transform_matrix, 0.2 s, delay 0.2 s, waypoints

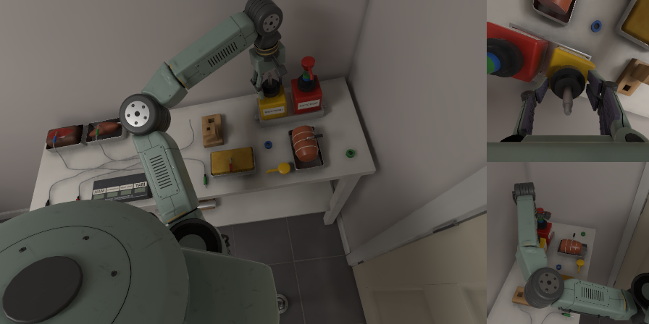R 747 -86 152, 0 0 -100, -60 80 0, 67. Base. Camera 187 -209 837, 39 21 -90, 17 -97 -16
matrix: -0.801 -0.599 -0.002 0.747 -0.599 0.801 0.004 -0.086 -0.001 0.005 -1.000 0.152; gripper: 0.067
base: 0.000 0.000 0.000

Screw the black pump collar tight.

matrix: -0.446 -0.895 -0.001 0.747 -0.895 0.446 0.000 -0.085 0.000 0.001 -1.000 0.152
base: -0.001 0.000 0.000
